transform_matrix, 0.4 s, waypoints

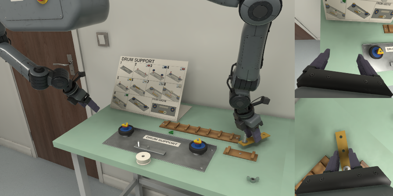R 356 -553 39, 32 -26 -91, -63 -78 0, 31. L 250 157 119, 54 -16 -83, -28 -96 0, 85. Base. Camera -599 -604 608, 81 43 -39, 44 -89 -8
right matrix: 0.708 -0.631 0.318 0.356 -0.574 -0.776 -0.261 -0.553 0.412 0.002 -0.911 0.039; gripper: 0.031
left matrix: 0.796 -0.281 0.536 0.250 -0.232 -0.960 -0.159 0.157 0.559 0.002 -0.829 0.119; gripper: 0.085
base: 0.000 0.000 0.000

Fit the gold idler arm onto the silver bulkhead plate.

right matrix: 0.893 -0.196 0.404 0.321 -0.178 -0.981 -0.083 -0.475 0.413 0.002 -0.911 0.072; gripper: 0.020
